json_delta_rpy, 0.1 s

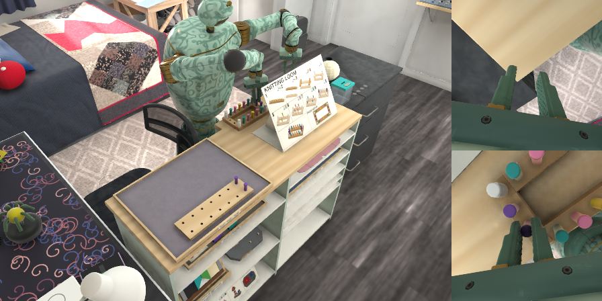R 346 62 52, 20 -12 -97, -54 -84 0, 14. L 357 331 101, 0 0 -100, -86 -50 0, 28. Base. Camera 1181 -1167 1050, -48 56 -67, 77 64 -2

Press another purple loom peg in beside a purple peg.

{"right": {"position": {"x": -0.7, "y": -0.6, "z": 5.0}, "grip": 0.00}}
